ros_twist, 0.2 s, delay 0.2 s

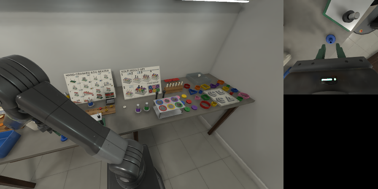R 367 429 88, 0 0 -100, -77 -64 0, 35. Base. Camera -87 -20 685, 74 -20 -65, -27 -96 0

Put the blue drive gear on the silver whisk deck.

twist: {linear: {x: -0.001, y: -0.001, z: -0.045}, angular: {x: 0.00, y: 0.00, z: 0.00}}
gripper: {position: 0.035}
cmd_vel: {linear: {x: 0.000, y: 0.000}, angular: {z: 0.00}}
